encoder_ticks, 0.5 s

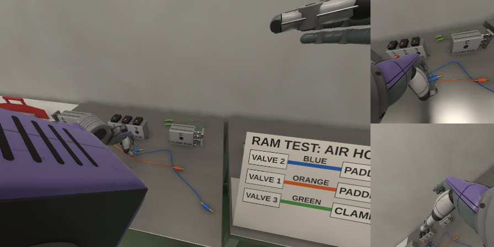R joints 97 26 -45 136 -129 75 -47, 355 102 573, 1 97 -23, 100 -1 0, 96, tips 15 -12 123, 21 106 124, 4 106 125, -13 107 122. L joints -33 55 39 108 55 -51 54, 317 508 93, 14 -34 -93, -68 -72 16, 2, tips 18 -34 106, 18 -57 108, 7 -45 63, -10 -43 56. Torso joints 504. Base. Head 41 38. Camera 108 57 591, 60 52 -61, 66 -75 0
3151,2346,1540,3596,584,2898,1512,96,15,-12,123,21,106,124,4,106,125,-13,107,122,1671,2675,2490,3282,2677,1464,2659,2,18,-34,106,18,-57,108,7,-45,63,-10,-43,56,504,0,0,2048,2517,2476

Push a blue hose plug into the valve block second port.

3149,2346,1539,3596,583,2897,1512,96,15,-12,123,21,106,124,4,106,125,-13,107,122,1783,2679,2420,3183,2475,1400,2879,0,20,-48,98,21,-44,100,7,-45,63,-10,-44,56,504,0,0,2048,2517,2476
